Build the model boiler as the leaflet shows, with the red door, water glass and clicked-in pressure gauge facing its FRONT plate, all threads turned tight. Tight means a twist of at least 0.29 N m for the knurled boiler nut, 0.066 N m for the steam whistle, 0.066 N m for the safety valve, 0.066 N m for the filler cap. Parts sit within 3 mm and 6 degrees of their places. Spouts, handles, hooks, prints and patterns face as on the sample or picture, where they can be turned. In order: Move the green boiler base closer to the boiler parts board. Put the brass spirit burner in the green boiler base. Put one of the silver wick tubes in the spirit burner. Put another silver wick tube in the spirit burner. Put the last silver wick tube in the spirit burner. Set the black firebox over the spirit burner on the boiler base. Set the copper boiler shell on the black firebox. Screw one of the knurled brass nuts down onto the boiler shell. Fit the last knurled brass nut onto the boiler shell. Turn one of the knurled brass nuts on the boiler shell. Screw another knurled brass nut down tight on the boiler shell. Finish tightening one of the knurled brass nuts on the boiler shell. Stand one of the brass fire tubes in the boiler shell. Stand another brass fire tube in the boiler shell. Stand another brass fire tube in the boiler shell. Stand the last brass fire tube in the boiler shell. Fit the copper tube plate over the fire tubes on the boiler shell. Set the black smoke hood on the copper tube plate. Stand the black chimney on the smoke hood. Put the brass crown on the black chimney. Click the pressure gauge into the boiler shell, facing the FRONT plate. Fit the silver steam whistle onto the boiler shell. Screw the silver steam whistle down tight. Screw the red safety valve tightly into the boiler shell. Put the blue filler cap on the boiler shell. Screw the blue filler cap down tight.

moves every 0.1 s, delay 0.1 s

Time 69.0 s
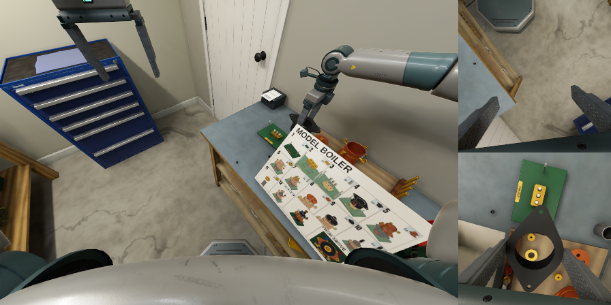C554 R584621381500600500576501565096e634538313 L431556359500600500401500484128e371501300

R464517535501505500500
R469523530
R477532522501503500500
R486538513
R494537505
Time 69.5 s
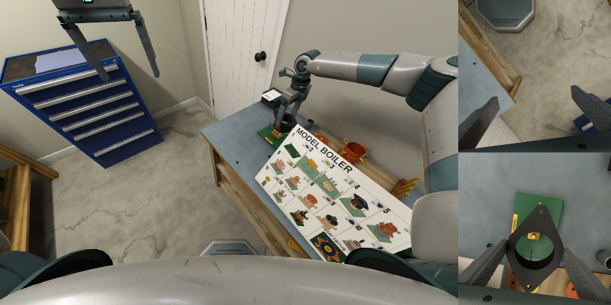C554 R569630396500600500580500560096e617544327 L431556359500600500401500484128e371501300

R499529501e489515507
R501516499500500500500e492509505
hold
hold
hold
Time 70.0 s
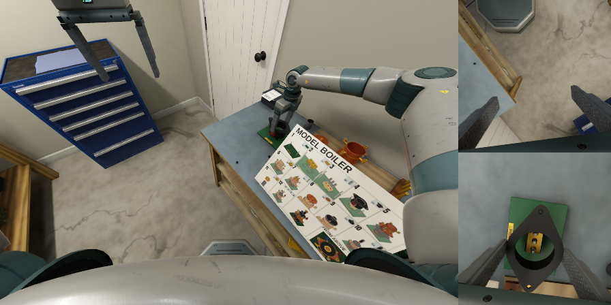C554 R568643398500600500581500559096e613550329 L431556359500600500401500484128e371501300

hold
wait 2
R500499498
R500501498
R500503498
R501505499
